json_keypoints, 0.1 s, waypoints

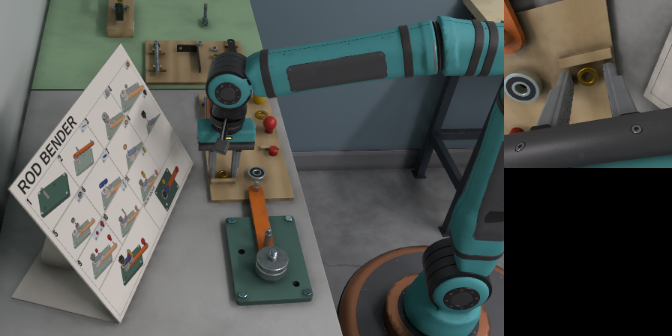R 622 34 24, 0 0 -100, 97 25 0, 33. Camera 517 1015 899, 4 -75 -66, -99 -12 9
{"arm": {"points": [622.1, 33.9, 143.5, 596.2, 27.0, 23.6, 647.8, 40.5, 23.5]}}

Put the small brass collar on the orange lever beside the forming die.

{"arm": {"points": [622.0, 32.7, 142.8, 596.1, 25.6, 22.9, 647.6, 39.4, 22.8]}}
